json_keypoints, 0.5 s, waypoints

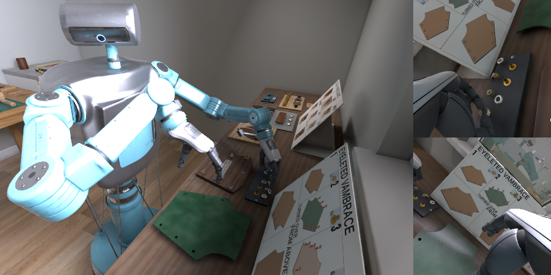R 499 -143 203, 1 0 -100, 100 0 1, 96, tips 15 -12 123, 21 106 124, 4 106 125. L 640 158 29, 0 0 -100, -80 61 0, 5, tips 18 -32 107, 19 -60 108, 6 -45 64. Base. Camera 719 -563 569, -37 79 -49, 90 44 1
{"right": {"points": [498.6, -142.9, 323.4, 441.3, -143.6, 203.0, 557.3, -143.0, 203.8], "thumb": [15.0, -12.0, 123.1], "index": [21.2, 105.6, 124.2], "middle": [4.0, 106.3, 125.3]}, "left": {"points": [639.6, 158.0, 149.3, 630.1, 165.4, 29.3, 649.9, 150.3, 29.4], "thumb": [17.8, -32.2, 106.7], "index": [18.6, -59.6, 107.9], "middle": [6.2, -44.5, 64.0]}, "base": [0.0, 0.0, 0.000]}

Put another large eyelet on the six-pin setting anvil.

{"right": {"points": [498.5, -142.9, 323.3, 441.3, -143.6, 202.9, 557.3, -143.0, 203.6]}, "left": {"points": [659.6, 157.1, 146.9, 651.3, 163.4, 26.9, 667.3, 151.4, 26.8], "thumb": [17.7, -34.1, 104.9], "index": [19.2, -55.9, 106.2], "middle": [6.2, -44.5, 63.9]}, "base": [0.0, 0.1, 0.000]}
